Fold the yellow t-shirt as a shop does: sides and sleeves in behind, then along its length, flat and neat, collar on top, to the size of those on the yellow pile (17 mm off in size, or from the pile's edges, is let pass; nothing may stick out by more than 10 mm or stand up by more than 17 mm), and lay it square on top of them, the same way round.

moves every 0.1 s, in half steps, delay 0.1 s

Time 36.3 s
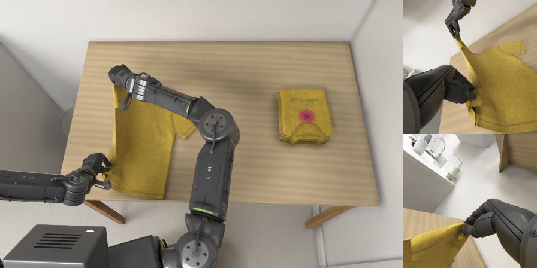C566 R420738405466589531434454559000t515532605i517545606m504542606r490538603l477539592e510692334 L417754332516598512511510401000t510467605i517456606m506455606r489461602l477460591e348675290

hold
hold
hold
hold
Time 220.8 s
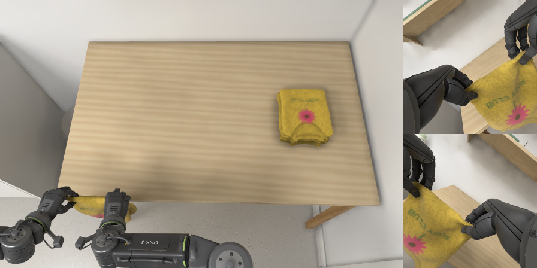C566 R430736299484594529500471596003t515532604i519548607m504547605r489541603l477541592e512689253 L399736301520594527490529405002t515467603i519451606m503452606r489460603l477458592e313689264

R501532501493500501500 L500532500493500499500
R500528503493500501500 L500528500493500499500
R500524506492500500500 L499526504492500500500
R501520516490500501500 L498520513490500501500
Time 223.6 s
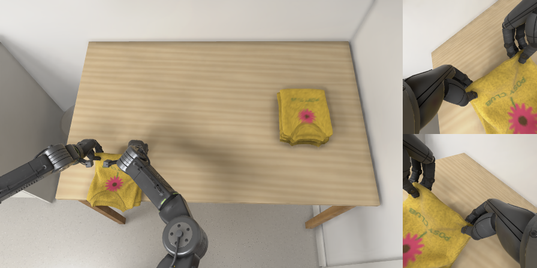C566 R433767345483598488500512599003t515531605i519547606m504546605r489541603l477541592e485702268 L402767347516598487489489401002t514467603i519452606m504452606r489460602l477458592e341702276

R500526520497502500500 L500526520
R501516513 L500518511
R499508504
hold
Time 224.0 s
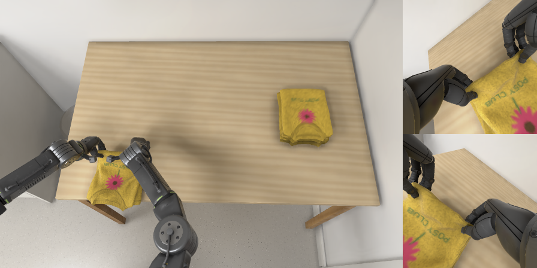C566 R433772350482597486501514599003t515531605i519547606m504546605r489541603l477541592e479707269 L402772351516598485489486402002t514467603i519452606m504452606r489460602l477458592e347706276

L500498497
hold
hold
hold
hold
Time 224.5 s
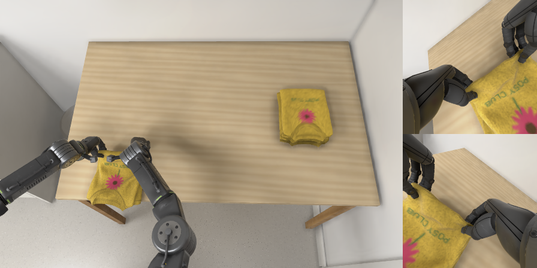C566 R433772350482598487501514599003t515531605i519547606m504546605r489541603l477541592e478707269 L402772351516598485489487402002t514467603i519452606m504452606r489460602l477458592e347706276

hold
R501498496
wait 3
R497502500500498500500 L497502500500498500500
R494506503 L494506500
R493510507501496499500 L493510501500496500500
R491512508501494499500 L491512503503496500500
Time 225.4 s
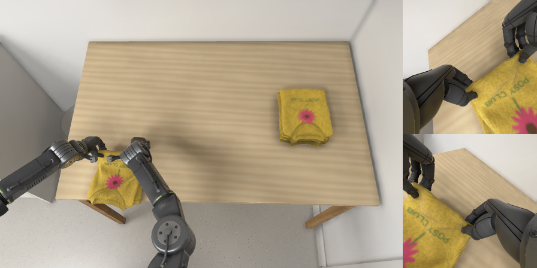C566 R433773350482598486500514599003t515531605i519547606m504546605r489541603l477541592e477708269 L402773351516598485490487401002t514467603i519452606m504452606r489460602l477458592e348707276

R490514510503494500500 L490514504503494500500
R489516511503494500500 L490514504503494500500
R490516513503494500500 L490516504501494499500
R489516511503494500500 L490516504503494500500
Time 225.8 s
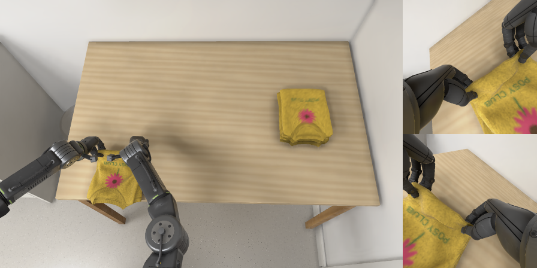C566 R431775353483598487496513599003t515531605i519547606m504546605r489541603l477541592e471711269 L400775352516598487493488401002t514467603i519452606m504452606r489460602l477458592e348708276

R491516511503494500500 L490516504503494500500
R490514510503496500500 L490514504503494500500
R491512508503496500500 L491512503
R491510506503496500500 L493510501501496501500
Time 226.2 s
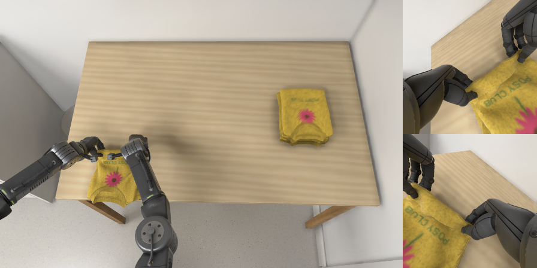C566 R430778355484598487493512599003t515531605i519547606m504546605r489541603l477541592e463714269 L398778354517598488496489401002t514467603i519452606m504452606r489460602l477458592e349710275

R496506501 L494506500
hold
L497500497500498500500
hold
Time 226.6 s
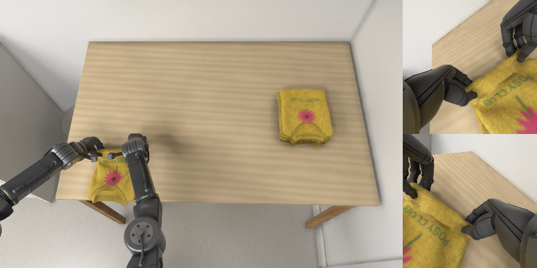C566 R429780357484598488492511599003t515531605i519547606m504546605r489541603l477541592e458715269 L397779355517598489497489401002t514467603i519452606m504452606r489460602l477458592e349711275

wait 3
Rt502533483i497478490m500491496 Lt503470484i497520491m500511494
Rt500520491i498490496m500501499r499507501l497508502 L501496496t501483493i498509496m500502498r499491502l497492502
Rt498492500i499513500m500515501r499521502l496523503 L501496496501500499500t499511502i499488501m500489500r498476502l498479502
R501494493t497472500i499527499m500526500r499532500l501529500 L500494497t499531501i500474499m500473499r498468501l499469500
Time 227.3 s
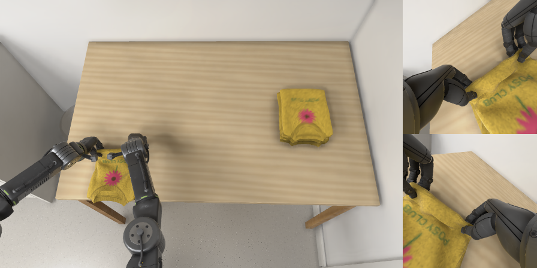C566 R429780357484598488492511599004t515531604i518548607m503549605r489545604l475546593e458715269 L398779354517598489498489401004t513466604i518450606m503450607r489455604l475454593e349711275

R500494492503500500500t498467500i500525499m500528499r500528498l502525497 L500494497503500500500t499535500i499476499m500475498r500473498l501475498
R500492492t499476499i500520498m500518499r502516497l502513497 L501494499i499481498m500484499r502485498l501485497
Rt500491499i500508499r502507498l501510497 L503494497t500509499i500493499m500493499r502493498l503492497
R501492493l501508497 L503494497503502500500m500498500
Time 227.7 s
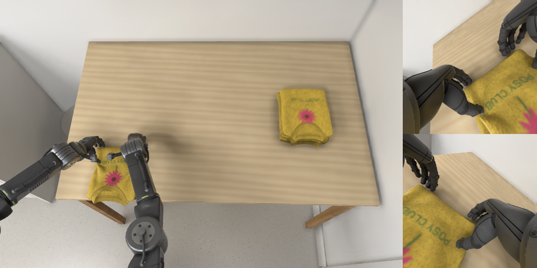C566 R429779357484598489492510599063t512501604i517576605m503577605r489576602l476573593e461714269 L397779355517598490498490401063t513499604i517423605m503424605r489424603l475424592e349711275

R501492493501500501500 L500492497m500499500
R501490493l500503499 L499492496r500499500
R501490493503502500500 L500492497503500500500
R500490494503502500500 L500492497
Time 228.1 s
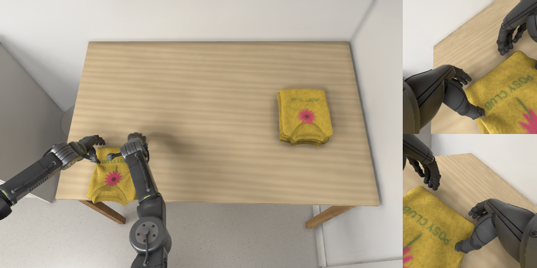C566 R429778357484598490492509599065t512500604i517578605m503578605r490578602l477578591e464714269 L398778355517598491497491400064t513499604i518422605m503422605r489422602l478423591e348710275

R500490494 L500490497503500500500
R501488496503502500500 L500488497503502500500
R501488496504502501500 L500488497504502499500
R500486494504502501500 L500486497504502499500
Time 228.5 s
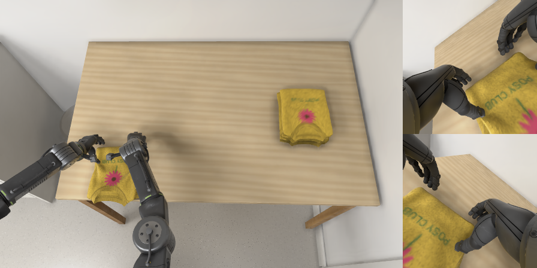C566 R429777357484598491493508599065t512500604i517578605m503578605r490578602l477579590e466713269 L398777355517598492497493400064t513499604i518422605m503422605r489422602l478422591e347709275

R501484493506502500500 L500484497504502499500
R501482493506502500500 L501482496506502500500
R501476490508504500500 L499478493508504500500
R499472484513504502500e542472500 L499474490513504499500e476480498
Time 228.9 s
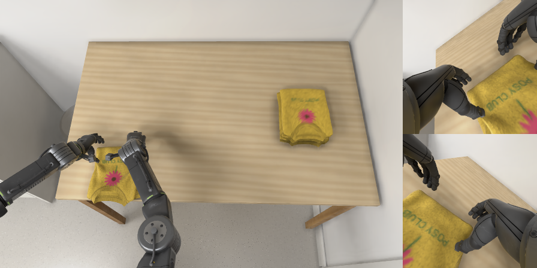C566 R429775357483598495494504600065t513500604i517578605m503578605r490578602l477579590e470711269 L398774355517598495496496400064t513499604i518422605m503422605r489422602l478422591e345708275

R500468477517504500500 L496470487516506499500
R500468472518506502500 L497468483518506499500
R500466472518506502500 L496466479518506499500
R499466470518506502500 L496466479521506499500
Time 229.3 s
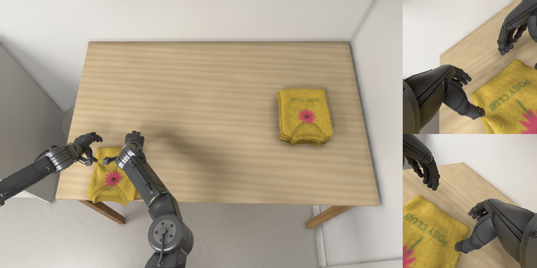C566 R429770354483598505497495600065t513500604i517578605m503578605r490578602l477579590e480705269 L397770354518598504492505400064t513499604i518422605m503422605r489422602l478422591e338704275

R499466473518504502500 L497466480518506499500
R497470475518504502500 L499470482517506497500
R499478482 L499478487513504499500
hold
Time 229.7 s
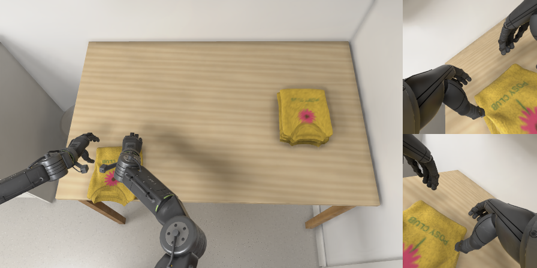C566 R429764350483597516500484599065t513500604i517578605m503578605r490578602l477579590e486702267 L397764351519597514489516402064t513499604i518422605m503422605r489422602l478422591e332702273

hold
hold
hold
R502496487503500500500t500503500i500497500m500497500r500497500l500498501 L497498486501500499500t500497500i500503500m500503500r500502500l499503501e496496499
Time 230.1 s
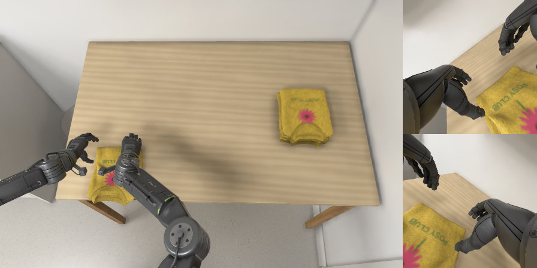C566 R429764350483597517501483598065t513500604i517578605m503578605r490578602l477579590e487702267 L397764351519597516489518402064t513499604i518422605m503422605r489422602l478422591e331702273

R502494476506500500500t500509500i500491500m500491500r500491500l500492502 L495494475504500499500t500491500i500509500m500508500r500508500l499505501
R503494463508500500500t500506500i500497500m500494500r500494500 L492494463508500500500t500497500i500501500m500502500r500507500
R503494458511500500500t500510500i500495500m500498500r500495500l500495500 L490494456510500499500t500489500i500505500m500502500r500507500l500503499
R505496453511500500500t500501500m500498500l500500499 L489496452511500500500t500498500i500503500m500502500r500501500l500497499
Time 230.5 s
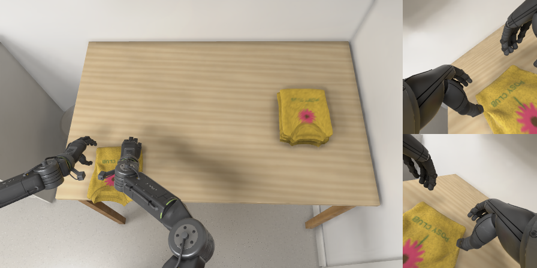C566 R429763345483596521501478598051t513508604i517572605m503572605r490571602l477571592e491702265 L395763346520596519489522403053t513493605i518427605m503427605r489429602l477430593e327702271

R502496451511500500500t500504500i500495500m500495500r500496500l500497500e531510486 L490496450513500499500t500496500i500505500m500505500r500504500l500500499
R502498448511500500500t500503500i500496500l500497500e533508485 L492496446513500499500t500497500i500505500m500505500l500503499e463512480
R502498445513500502500i500498500m500499500e530512485 L492498443511500497500t500497500m500505500l500503500
R503498441514500500500t501516497i500492499m500497499e534514480 L492498441511500497500t500487498i500507499m500503499l499502500
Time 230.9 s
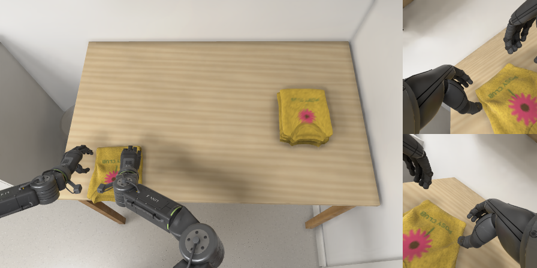C566 R429762338483594528501471596042t513512604i517567605m503567605r490567602l477568592e497704262 L394762338520594526489529405042t513488605i518434605m503432605r489433602l477432592e320705267

R502500439513500502500t500501500i500499500m500498500e530516482 L493500439513500499500t500499500i500501500m500502500r500501500
R500500438513500502500 L496500439513500499500i500499500l500501500
R500504438511500500500 L496504439513500499500
R500508438511500500500 L496506439511500497500
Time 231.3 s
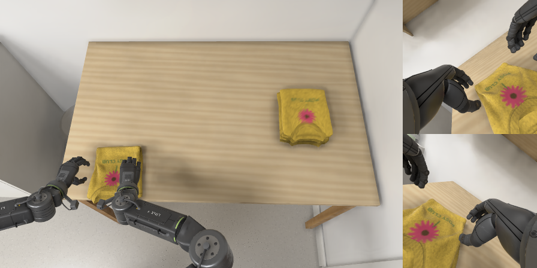C566 R429763328483592535501464593038t513515604i517565605m504565605r490567602l477568592e502707259 L393763329521592533490536407039t513486604i518435605m503434605r489434602l477432592e314708263

R502510439511500500500 L498510438510500499500
R500514438511500500500t500499500e516522485 L498512441510500499500t500501500e482520481
R500516441511500500500 L499516442510500499500e487520484
R500520443508500500500 L498518446510500499500
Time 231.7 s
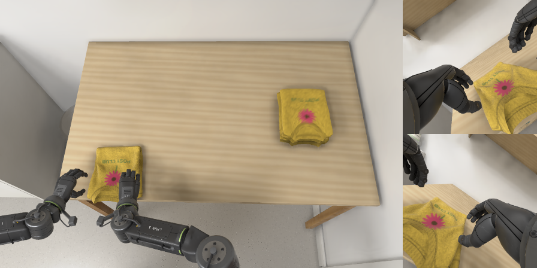C566 R429765318483589542501458591039t513513604i517566605m504565605r490567602l477568592e505711256 L392765319522590539490542410040t513487605i518435605m503434605r489434602l477432592e311712260

R499520448508500500500 L498520449508500500500
R500520452 L499520453507500499500
R499516456506500500500 L499516459506500500500
R499510470 L499510470
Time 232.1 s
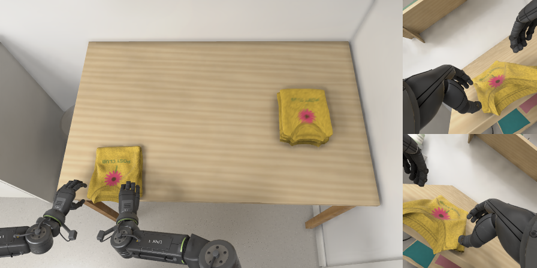C566 R429768310483588545501454589039t512513604i517566605m504565605r490567602l477568592e507715254 L392768311522588543491546412040t513487604i518435605m503434605r489434602l477432592e309716257

R499506484503500500500 L500506483503500500500
R500502494
hold
hold
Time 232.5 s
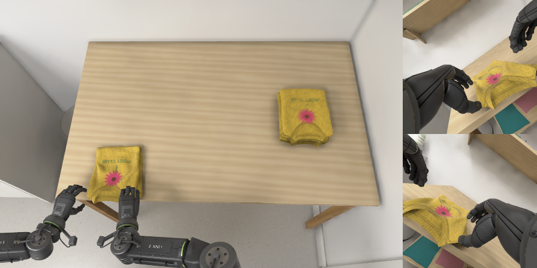C566 R429769308483587546501453588039t512513604i517566605m504565605r490567602l477568592e507716253 L392769310522587544491547412040t513487604i518435605m503434605r489434602l477432592e309717257

hold
R499504496507500499500t500497500i500503500m500503500r500502500l500502500 L500504497507500501500t500503500i500497500m500497500r500498500l500497500
R497510491514502497500 L500510494514498500500
R496516490521502496500t500498500i500502500l500502500 L500516492521498502500t500502500m500498500r500498500
R494520489524502496500 L499518490524496502500
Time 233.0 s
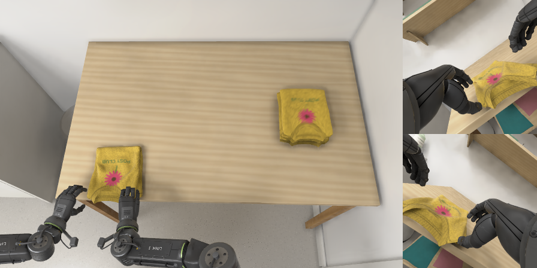C566 R429770308484584552501448585044t512511604i517568605m503568605r490568602l477570592e506719253 L392770309522584549491552415045t513489604i518432605m503432605r489432602l477429592e309720256

R494522489525504497500e486552486 L501520490525496500500
R496524490525504497500e486562477 L501522490525496500500
R494524491524504496500e486562477 L501524493524496502500e514542489
R496526493523504497500e485554479 L500524494521496502500e513544485
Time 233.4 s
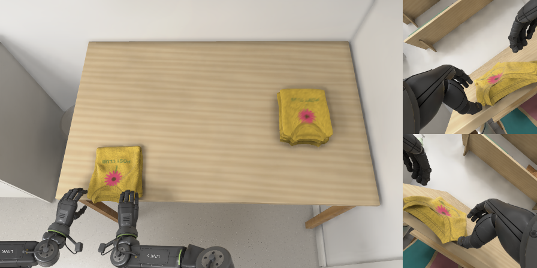C566 R428774307487576563501436577045t512511604i517568605m503568605r490569602l477570592e504728250 L392773308520576561492564423045t513489604i518432605m503432605r489432602l477429592e311726254

R494526494517502497500e485546482 L501524496518498502500e511542483
R496524496514502497500e486538483 L501522496514498500500e510536485
R496522499e489532486 L503520497e509530486
R496520501506500500500e492526486 L501520501e507526487
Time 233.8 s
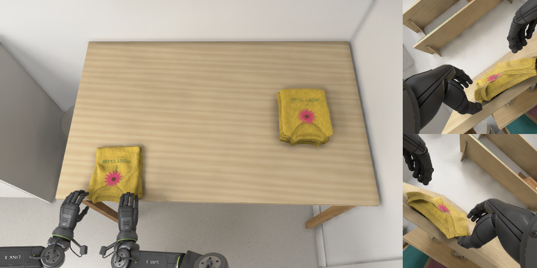C566 R427778307490571570501430571045t512511604i517568605m503568605r490569602l477570592e501735247 L392777308519571568493570429045t513489604i518432605m503432605r489432602l477429592e313732252

R497518506e493524487 L503520506503500500500e507522487
R497518511e492520489 L503518511e507520490
R497516514e492518491 L504516513e509520492
R498514516e492518491 L504514516e509518494
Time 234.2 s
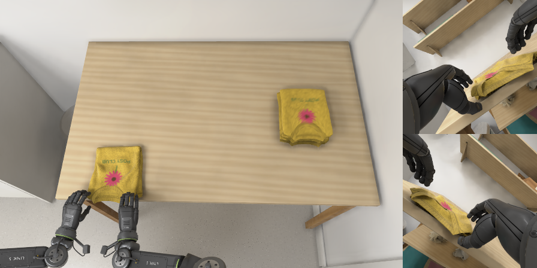C566 R427781308489570571501429571045t512511604i517568605m503568605r490569602l477570592e500738245 L392780310519570569493571430045t513489604i518432605m503432605r489432602l477429592e314736250

R498512516e492516491 L504512516
R498510516e492516491 L504510516
R499506510
R500502506
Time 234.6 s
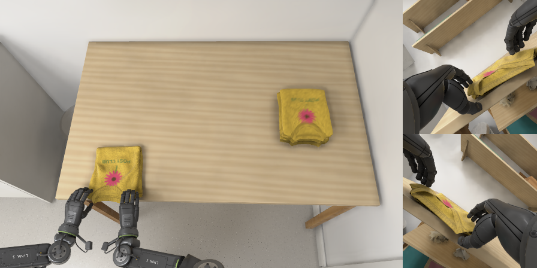C566 R427783311489570571501429571045t512511604i517568605m503568605r490569602l477570592e499741244 L393782313519570569493571430045t513489604i518432605m503432605r489432602l477429592e316738250

hold
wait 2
Rt500505500i500495500m500495500r500495500l500495500 Lt500494500i500505500m500505500r500505500l500504500
hold
Rt500505500i500495500m500495500r500495500l500495500 Li500505500m500505500r500505500l500504500
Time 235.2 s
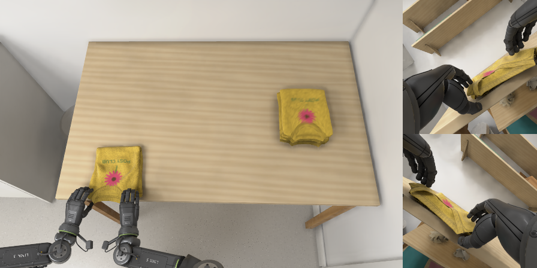C566 R427783312489570571501429571040t512513604i517566605m503566605r490566602l477567592e499741244 L393782313519570569493571430040t513487605i518434605m503434605r489434602l477432592e316738250

Rt500504500i500495500m500496500r500495500l500495500 Lt500496500i500504500m500505500r500505500l500504500
Rt500504500i500495500m500496500r500495500l500495500 Lt500496500i500504500m500505500r500505500l500504500
Rt500504500i500495500m500496500r500495500l500495500 Lt500496500i500504500m500505500r500505500l500504500
Rt500504500i500495500m500496500r500496500l500495500 Lt500496500i500504500m500505500r500506500l500504500
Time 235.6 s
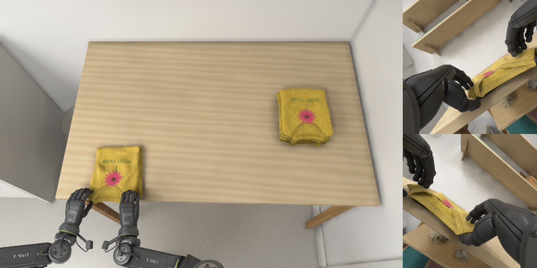C566 R427783312489570571501429571029t513518605i517559605m504560605r490560602l477561592e499741244 L393782313519570569493571430029t513481605i518440605m503441605r489440602l477437592e316738250

Rt500504500i500495500m500496500r500496500l500495500 Lt500496500i500504500m500505500r500505500l500504500
Rt500504500i500495500m500496500r500496500l500495500 Lt500496500i500504500m500505500r500506500l500504500
Rt500505500i500495500m500496500r500496500l500495500 Lt500495500i500504500m500506500r500506500l500505500
Rt500505500i500495500m500496500r500496500l500495500 Li500504500m500506500r500506500l500505500
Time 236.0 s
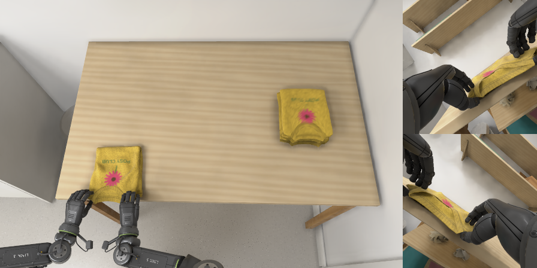C566 R427783312489570571501429571019t513523605i517553605m504555605r490555602l476555592e499741244 L393782313519570569493571430019t513477605i518445605m504446606r489447602l477442592e316738250

Rt500505500i500495500m500496500r500496500l501495500 Lt500495500i500504500m500506500r500506500l500506500
Rt500505500i500495500m500496500r500496500l501495500 Lt500495500i500505500m500506499r500506500l500506500
Rt500505500i500494500m500496500r500495500l500495500 Lt500495500i500505500m500506499r500506500l500506500
Rt500505500i500494500m500496500r500495500l500495500 Lt500495500i500505500m500506500r500506500l500506500
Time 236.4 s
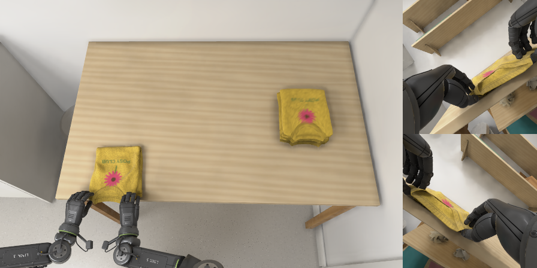C566 R427783312489570571501429571007t513529605i517547606m504550605r490550602l477549592e499741244 L393782313519570569493571430007t513471605i518450605m503454605r489455603l477449592e316738250

Rt500505500i500494499m500495500r500495500l500495500 Lt500495500i500505500m500505500r500506499l500506500
Rt500506500i500493498m500495500r500495500l500495500 Lt500494500i500506500m500505500l500506500
Rt500507500m500495500r500495500l500495500 Lt500493499i500506499m500505499l500506500
Rt500508499m500495500r500495500 Lt500492499i500507498r500501500
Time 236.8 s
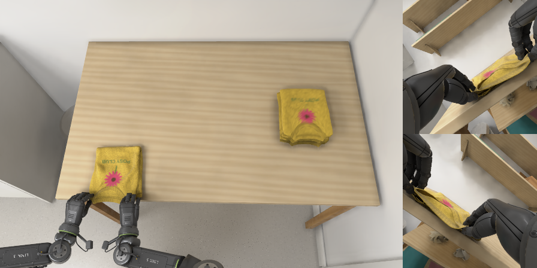C566 R427783312489570571501429571001t512531606i518543606m504546606r490544602l476542592e499741244 L393782313519570569493571430000t513468606i518454606m503458607r489461602l476456592e316738250

Rt500504498m500494499r500495500 Lt500493498i500504499m500503498
Ri500497499m500493499 Lt501481493i499510497m501506497
Rt502519494i499491497m500495497 Lt503470486i498517493m501510495
Rt504532486i498486493m501493495 Lt504463479i497521490m502512493
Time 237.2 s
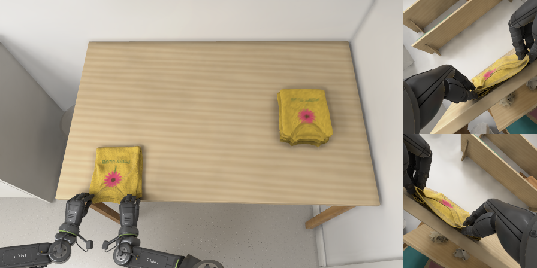C566 R427783312489570571501429570000t512530606i518542605m503542607r490539602l477540592e499741244 L393782313519570569493571430000t513466606i519455606m503459606r489462602l476460592e316738250

Rt505541479i497481490m501491493 Lm501512493
hold
Li498522489
Rm503490495
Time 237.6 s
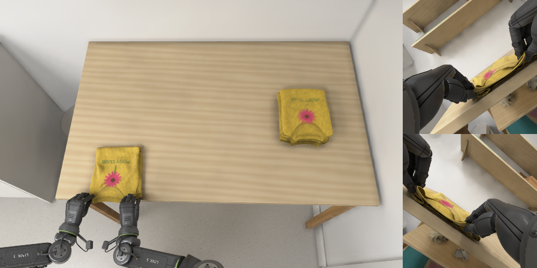C566 R427783312489570571501429571000t511537605i519544606m501544605r490538602l477540592e499741244 L393782313519570569493571430000t513465605i518455606m503459606r489462602l476460592e316738250

Rt506534480
hold
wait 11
R501494499 L501494501
R503486503e504504493 L501488501
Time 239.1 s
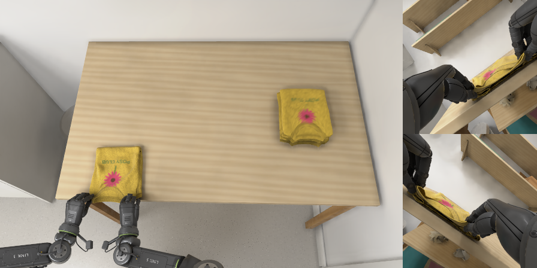C566 R427783312489570571501429571000t512537605i519544606m502544606r490538602l477540592e499741244 L393782313519570569493571430000t513465605i518455606m503459606r489462602l476460592e316738250

R504480504503500500500e506506492 L504480501501500501500
R504476504e506506489 L504476501503500500500
R506472506 L506472503
R504470507503502500500 L504472504503500500500
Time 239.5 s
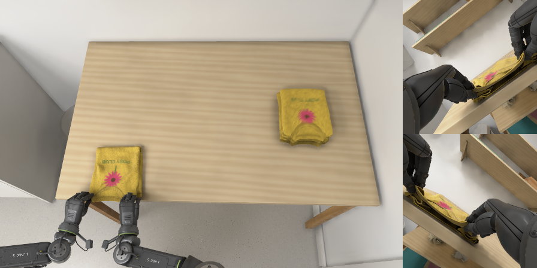C566 R427780312489569571501429570000t512537605i519544606m502544606r490538602l477540592e500742242 L394779314519570569493571430000t513465605i518455606m503459606r489462602l476460592e316737251

R506470509506502500500 L504470504503500500500
R506470509e506500497 L506470503504500499500
R507472507e507502493 L506472503
R506472506503500500500e506504492 L506474503504500501500
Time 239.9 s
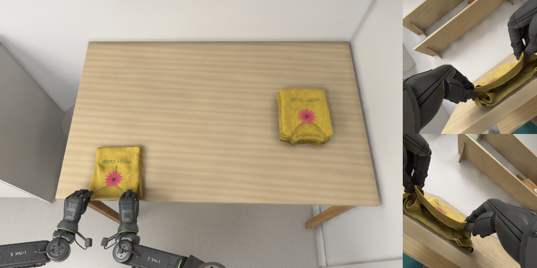C566 R428775314490568573502427568000t512537605i519544606m502544606r490538602l477540592e501741242 L395775315519568570493573431000t513465605i518455606m503459606r489462602l476460592e315735251

R504476504504500501500 L504474504
R504478504 L503478503503498500500
R503484503503500500500 L501484501
hold
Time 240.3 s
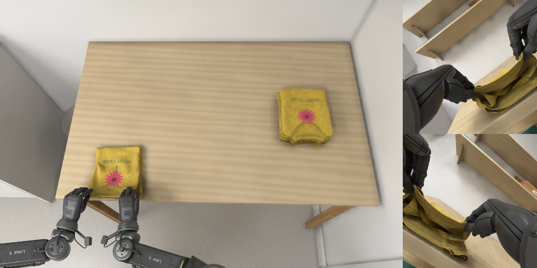C566 R429771315490567574502426567000t512537605i519544606m502544606r490538602l477540592e502741241 L395771315519567572493574433000t513465605i518455606m503459606r489462602l476460592e315734252

L501496499
hold
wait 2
R506500500 L507500499
R510500501500498500500 L514500497e513514499
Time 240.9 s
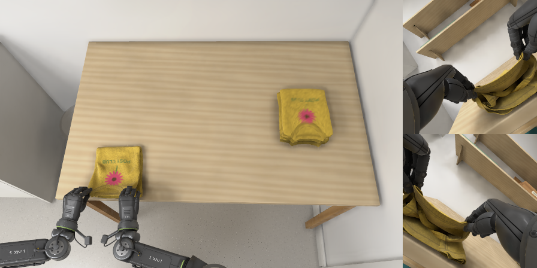C566 R429771315490567574502426567000t512537605i519544606m502544606r490538602l477540592e502741241 L396770316518567572494574433000t513465605i518455606m503459606r489462602l476460592e316735252

R514502503500496500500 L520500497503498500500e520522497
R516502502 L524502496e523528495
R516504502501496501500 L523502497503496500500e523528495
R514506500501496501500 L521504496e523528495
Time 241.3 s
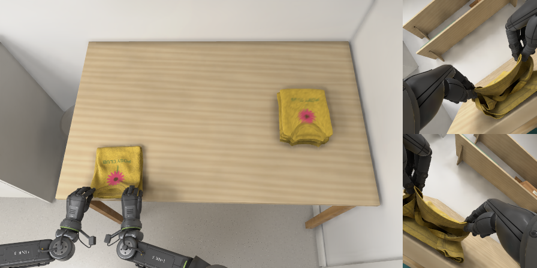C566 R431771316488567574500426567000t512537605i519544606m502544606r490538602l477540592e504740240 L399771315518566573495574433000t513465605i518455606m503459606r489462602l476460592e319738251

R513510499500496500500 L517506497500496500500e520526492
R511510497500496500500 L514510497e518526490
R509512497500496500500 L511514494500496500500e518526487
R507514499 L510518493e514524486
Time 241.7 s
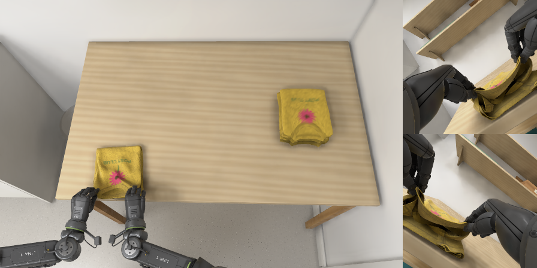C566 R433773316486566574499426567000t512537605i519544606m502544606r490538602l477540592e506739239 L402772315516567573496574433000t513465605i518455606m503459606r489462602l476460592e322743250

R506514497 L507518493e513524485
R503514497 L506518494e510522485
L501512496
R500504497
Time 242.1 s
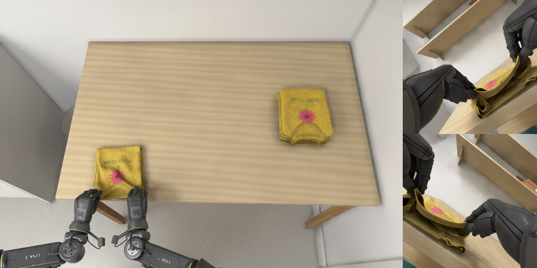C566 R434776316486566573499426567000t512537605i519544606m502544606r490538602l477540592e506740238 L403775314516566573496574433000t513465605i518455606m503459606r489462602l476460592e323746247

hold
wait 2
R499502496500498500500 L499502496
R499506493 L496504493501498499500e502512487
R497508491503498500500 L494508491e502518479
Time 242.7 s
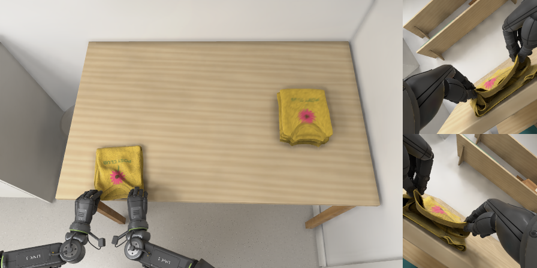C566 R434776316486566573498426567000t512537605i519544606m502544606r490538602l477540592e506740238 L403776314516566573497574433000t513465605i518455606m503459606r489462602l476460592e323747246

R497510489503498500500 L493508490503498500500e502520476
R497512489503498500500 L492510489503496500500
R496514487503496500500 L492512489
R496514487 L490514487503496500500
